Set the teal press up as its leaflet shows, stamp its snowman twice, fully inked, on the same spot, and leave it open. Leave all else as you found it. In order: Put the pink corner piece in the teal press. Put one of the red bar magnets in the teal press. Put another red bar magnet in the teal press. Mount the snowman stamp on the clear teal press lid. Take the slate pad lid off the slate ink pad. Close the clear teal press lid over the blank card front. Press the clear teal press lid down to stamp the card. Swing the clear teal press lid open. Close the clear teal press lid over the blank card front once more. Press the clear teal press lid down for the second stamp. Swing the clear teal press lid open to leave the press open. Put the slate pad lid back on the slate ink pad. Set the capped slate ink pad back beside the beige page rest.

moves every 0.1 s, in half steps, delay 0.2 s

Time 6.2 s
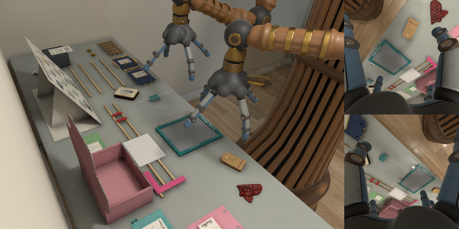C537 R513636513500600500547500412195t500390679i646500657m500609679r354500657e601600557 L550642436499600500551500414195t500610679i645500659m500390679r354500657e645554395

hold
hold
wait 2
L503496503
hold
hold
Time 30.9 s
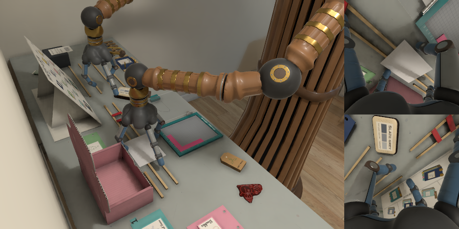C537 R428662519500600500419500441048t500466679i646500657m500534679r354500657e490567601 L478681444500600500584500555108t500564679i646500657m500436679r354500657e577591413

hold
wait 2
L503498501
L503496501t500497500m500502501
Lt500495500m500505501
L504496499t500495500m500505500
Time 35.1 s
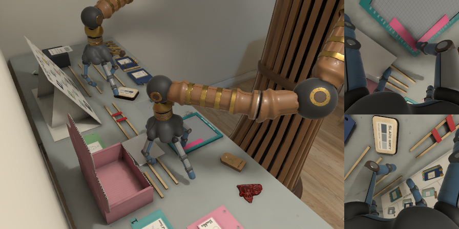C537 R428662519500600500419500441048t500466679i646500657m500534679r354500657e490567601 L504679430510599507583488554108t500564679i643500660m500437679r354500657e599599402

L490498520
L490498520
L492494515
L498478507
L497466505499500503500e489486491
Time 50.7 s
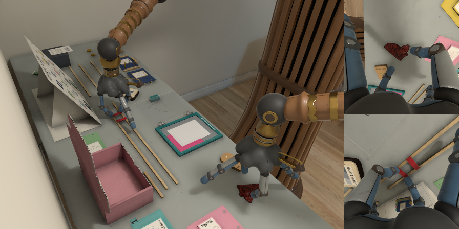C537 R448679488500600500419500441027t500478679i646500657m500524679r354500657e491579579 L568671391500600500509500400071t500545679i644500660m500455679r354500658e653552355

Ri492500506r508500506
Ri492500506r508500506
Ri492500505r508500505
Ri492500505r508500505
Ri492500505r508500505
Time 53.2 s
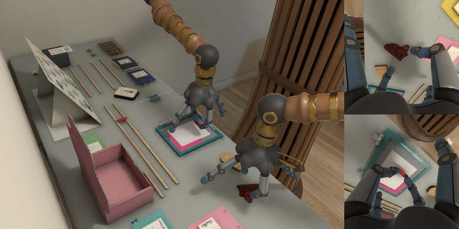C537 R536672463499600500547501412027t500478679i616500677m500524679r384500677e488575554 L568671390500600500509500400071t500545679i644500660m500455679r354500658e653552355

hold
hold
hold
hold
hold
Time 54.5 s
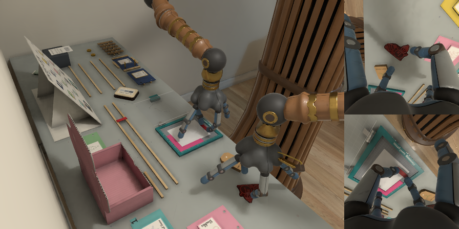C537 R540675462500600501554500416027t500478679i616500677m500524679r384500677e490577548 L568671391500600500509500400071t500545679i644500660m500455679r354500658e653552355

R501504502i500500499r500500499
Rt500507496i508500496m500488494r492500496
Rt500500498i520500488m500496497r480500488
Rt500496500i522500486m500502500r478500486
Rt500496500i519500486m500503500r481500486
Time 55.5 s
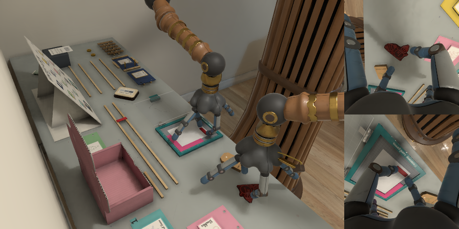C537 R540678462500600500554500416034t500473679i644500659m500527679r356500659e491578549 L568671391500600500509500400071t500545679i644500660m500455679r354500658e653552355

Ri501500499r499500499
R501496504t500497500m500503500
R497480505500502500500t500493500m500507500
R487466506500508500500
R455472510500524500500
R419486517500542500500e490494549
R400492523500552500500e493496559
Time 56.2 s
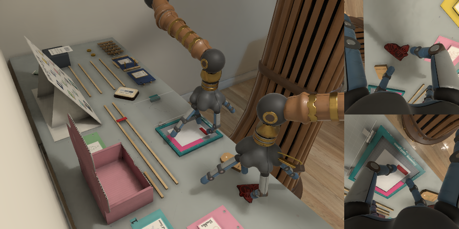C537 R539674462500600500552500414045t500467679i646500657m500532679r354500657e490577550 L568671391500600500509500400071t500545679i644500660m500455679r354500658e653552355

R394494523500554500500e497500558
R394494523500554500500e502504552
R394494523500556500500e504504545
R396494522500556500500e504504539
R396494522501556502500e506504532
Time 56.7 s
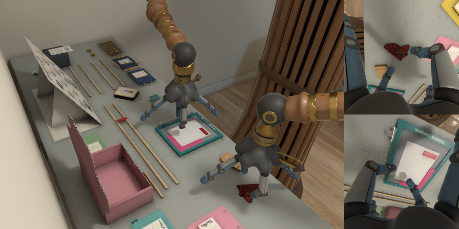C537 R512672467500600500507500400048t500466679i646500657m500534679r354500657e488576566 L568671391500600500509500400071t500545679i644500660m500455679r354500658e653552355

R396494524501554502500e506504525
R395494525499554503500e504504520
R394494523499556503500e502504512
R396492522501554502500e501500504
R402494520501550502500e499498498
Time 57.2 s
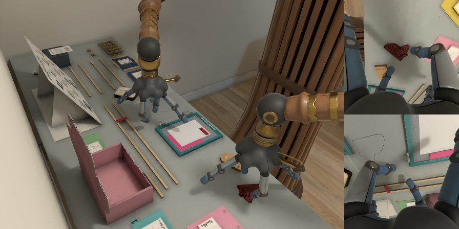C537 R483671473501600500455500411048t500466679i646500657m500534679r354500657e490577575 L568671391500600500509500400071t500545679i644500660m500455679r354500658e653552355

R412494519499546503500e498498494
R433496515499536503500
R456496512501524502500
R479498507
R494498502499502503500
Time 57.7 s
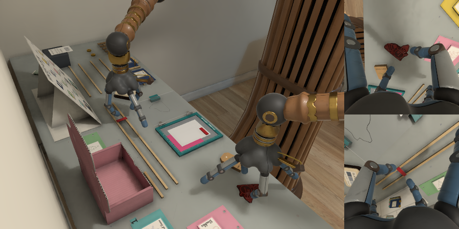C537 R459669478501600500422501438048t500466679i646500657m500534679r354500657e490577575 L568671391500600500509500400071t500545679i644500660m500455679r354500658e653552355

hold
hold
hold
hold
hold
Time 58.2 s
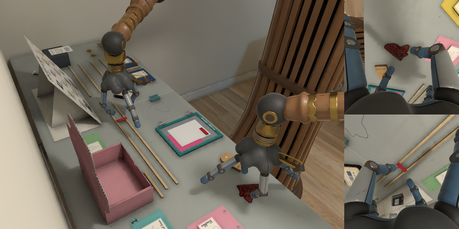C537 R455669478500600500417500444048t500466679i646500657m500534679r354500657e490577575 L568671391500600500509500400071t500545679i644500660m500455679r354500658e653552355

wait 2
R501514502
R499530503
R501536502
R501532502
R501526502
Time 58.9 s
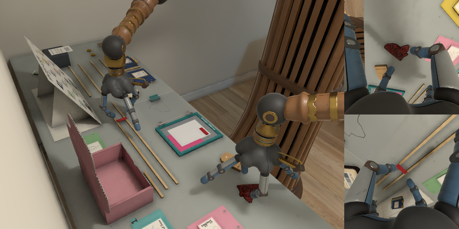C537 R455674478500600500417500444048t500466679i646500657m500534679r354500657e491579574 L568671391500600500509500400071t500545679i644500660m500455679r354500658e653552355

R501518502
R501510504
R501504502
hold
hold
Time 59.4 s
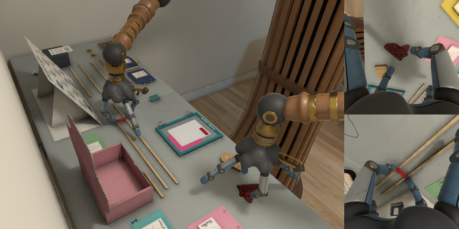C537 R455680478500600500417500444048t500466679i646500657m500534679r354500657e492581572 L568671391500600500509500400071t500545679i644500660m500455679r354500658e653552355

Rt500502500m500497500
Rt500508500m500491500
Rt500511500m500488500
Rt500512500m500487500
Rt500504500m500498499
Rt500501498i498500503m500492495r502500502
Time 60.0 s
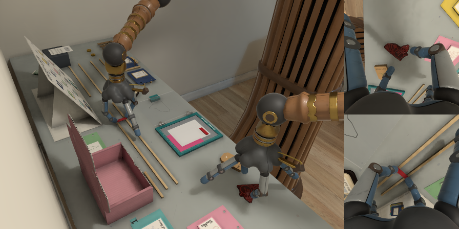C537 R454679478500600500417500444032t500475679i646500657m500527680r354500657e492582572 L568671391500600500509500400071t500545679i644500660m500455679r354500658e653552355

R503502503t500501496i495500504m500491493r505500504
Rt500502497i493500506m500491495r506500505
Rt500505497i492500506m500491495r507500506
Rt500506497i492500506m500491495r507500505
Rt500507497i492500506m500490495r508500506
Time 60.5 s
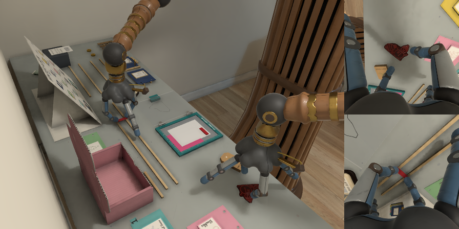C537 R455680478500600500417500444028t500475678i640500662m500523677r359500661e492582572 L568671391500600500509500400071t500545679i644500660m500455679r354500658e653552355

R501496502t500508496i492500505m500488494r508500505e494492494
R503480503500498500500t500509496i492500505m500487493r508500505
R511466501500494500500t500510495i492500505m500486492r508500505
R540472500500478500500i493500504m500485492r507500504
R571484499500460500500i492500504r507500504
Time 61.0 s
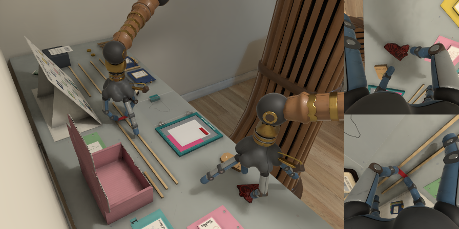C537 R455677478500600500418500443028t500475678i628500670m500523677r371500669e492580573 L568671391500600500509500400071t500545679i644500660m500455679r354500658e653552355

R589490497500450500500i492500504r507500504e497494511
R597494497502446499500i494500503r506500503e494490506
R599498496501446497500i496500502r506500503e494492502
R599498496499446498500e493492498
R597496497499444498500
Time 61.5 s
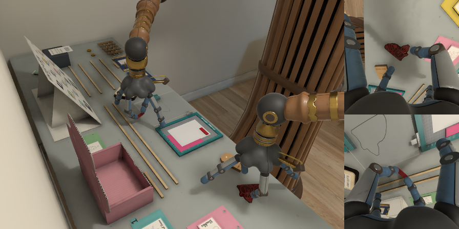C537 R474673477499600500444499417028t500475678i618500676m500523677r380500675e491578578 L568671391500600500509500400071t500545679i644500660m500455679r354500658e653552355

R597496497501444497500
R597496497501446497500
R599496496500446500500
R599496496500444500500e487486466
R597496497501446497500e487484458
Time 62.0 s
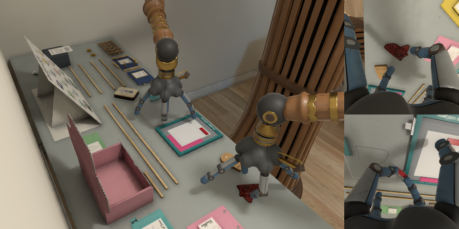C537 R503673476499600500499500400028t500475678i616500676m500523677r384500677e489576577 L568671391500600500509500400071t500545679i644500660m500455679r354500658e653552355

R593496496501448497500
R587498498499450498500
R569498499499462498500
R546496500500474500500
R523498501
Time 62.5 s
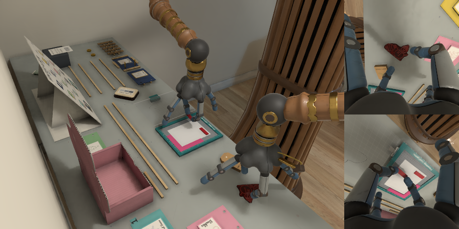C537 R529672474500600500547500412028t500475678i616500676m500523677r384500677e487573566 L568671391500600500509500400071t500545679i644500660m500455679r354500658e653552355

R507500502501498497500
hold
hold
R501498502
hold
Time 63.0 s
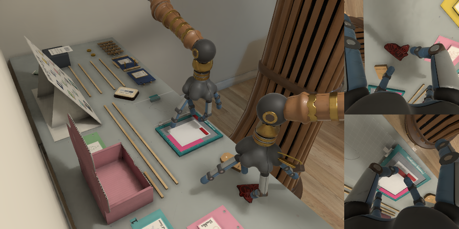C537 R533672474500600500554500416028t500475678i616500676m500523677r384500677e486573563 L568671391500600500509500400071t500545679i644500660m500455679r354500658e653552355

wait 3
R501516502498498501500i499500501m500486493
R501530502t500509495m500487493
R501528504t500508496m500488494
R501518504m500489494
R501510502t500507496
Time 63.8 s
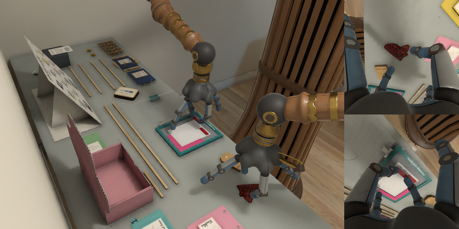C537 R533675474500600500554500416028t500475678i616500677m500523677r384500677e487575563 L568671391500600500509500400071t500545679i644500660m500455679r354500658e653552355

R501504502m500490494
Rt500505498i508500496m500493497r493500497
Rt500501500i517500491m500499500r480500489
Rt500499501i528500482m500504501
Rt500498501m500504501r482500488
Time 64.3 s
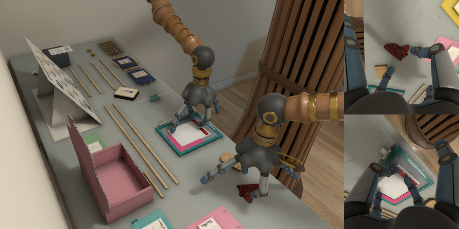C537 R533678474500600500554500416028t500475678i617500677m500522677r382500676e488576563 L568671391500600500509500400071t500545679i644500660m500455679r354500658e653552355

Ri512500491m500504501r486500489
Ri505500495m500502501
hold
Ri502500498
R501500502t500497500m500503500
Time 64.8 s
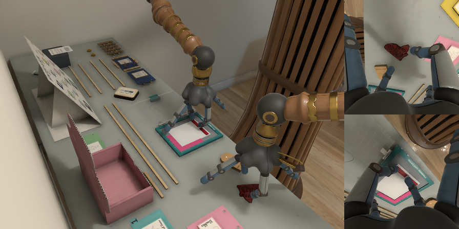C537 R533678474500600500554500416033t500473679i644500659m500526678r356500659e488576563 L568671391500600500509500400071t500545679i644500660m500455679r354500658e653552355

Rt500495500m500505500
hold
hold
hold
hold
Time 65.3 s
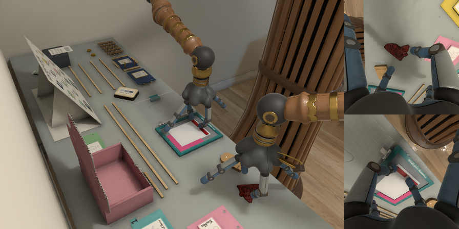C537 R533679474500600500554500416042t500469679i646500657m500531679r354500658e488576563 L568671391500600500509500400071t500545679i644500660m500455679r354500658e653552355

R501480504
R501462502500506500500t500503500m500497500
R502466499498524501500t500502499m500496499
R503482497496540501500t500509496i495500504m500486494r503500502e513522515
R505496496496550501500t500501500i500500501m500499500r500500499e522534516
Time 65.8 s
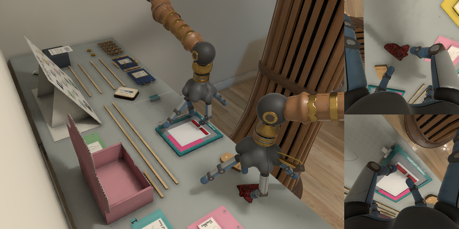C537 R533673474500600499551499414041t500470679i646500657m500531679r354500658e487575563 L568671391500600500509500400071t500545679i644500660m500455679r354500658e653552355

R503500495494554502500t500506498i497500502m500492497r501500501
R505500494494554502500t500497502i503500498m500504503r498500498
R505502494494554502500t500501500i501500499m500499500r499500500
R505502494494554502500t500506498i495500504m500491496r504500504
R505500494494556502500t500499500i499500500m500500501r498500498
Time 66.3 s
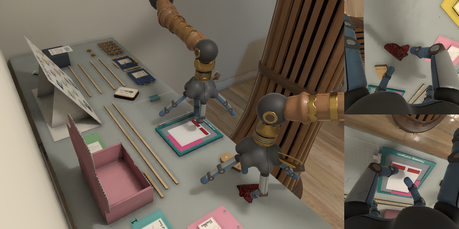C537 R534672472498600496509496400028t500475677i644500659m500523676r354500657e494584569 L568671391500600500509500400071t500545679i644500660m500455679r354500658e653552355

R505500494494556502500t500502499i502500498m500496498r501500500
R505502494494554502500t500496503i510500491m500508504r496500497
R505502494495554504500
R505502494495554504500r497500497
R505502494494554502500t500499500i505500496r497500497e547536502
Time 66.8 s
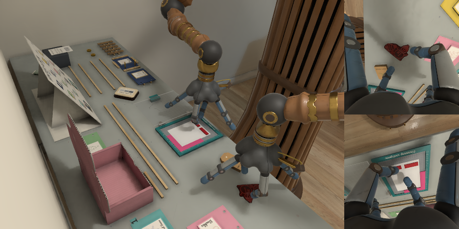C537 R534673469494600493452491413028t500475678i641500662m500523677r358500661e507597574 L568671391500600500509500400071t500545679i644500660m500455679r354500658e653552355

R505500496494550502500i504500496m500501500r497500497
R503500497496540501500i502500498
R503502497496528501500
R502512499499516503500r496500496
R501520504r496500496
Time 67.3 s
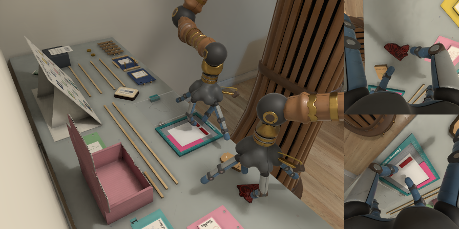C537 R535674467489599492419487443034t500473679i646500657m500527679r357500660e520607575 L568671391500600500509500400071t500545679i644500660m500455679r354500658e653552355

R501522504
R501518502r497500497
R501512502
R501508502
hold
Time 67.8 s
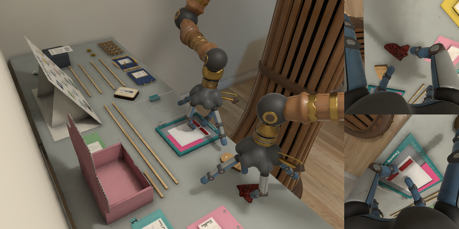C537 R535679467488599493417486447034t500473679i646500657m500527679r357500660e523609575 L568671391500600500509500400071t500545679i644500660m500455679r354500658e653552355

Rt500499501r497500497
R498502501
R493502498t500498501
R491502499r497500497
R493502498t500497502
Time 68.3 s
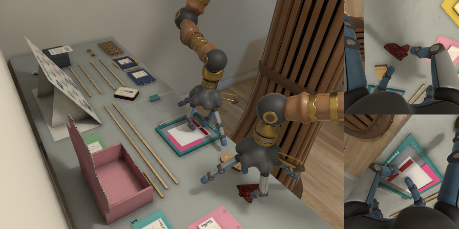C537 R535679467488599493417486447032t500475678i646500657m500527679r359500662e523609574 L568671391500600500509500400071t500545679i644500660m500455679r354500658e653552355

Rr497500497
R498502501r497500497
R498498501r497500497
R499490503r494500494
R501480502
